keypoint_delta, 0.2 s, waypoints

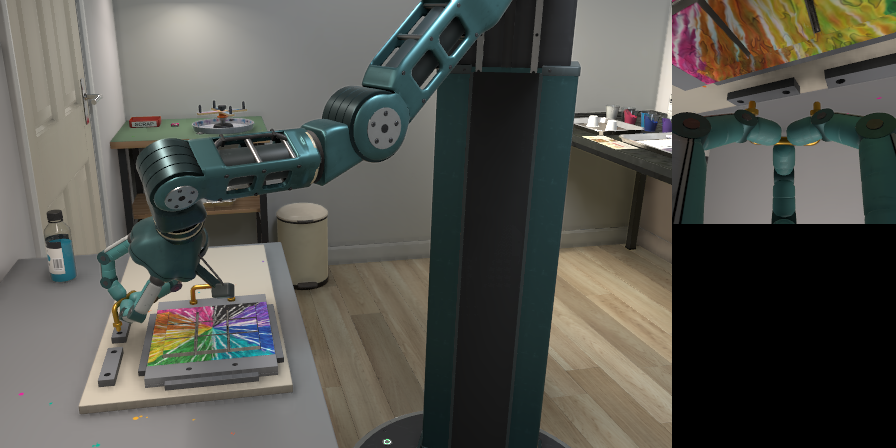R -288 379 791, -62 77 14, -57 -32 -76, 7, tips 0 -12 135, 10 6 134, -11 6 136. Base. Camera 1150, 0 32 95, 100 1 0

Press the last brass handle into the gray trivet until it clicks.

R519496506487495462503500468t500503498i494496495m509495493 B500500500
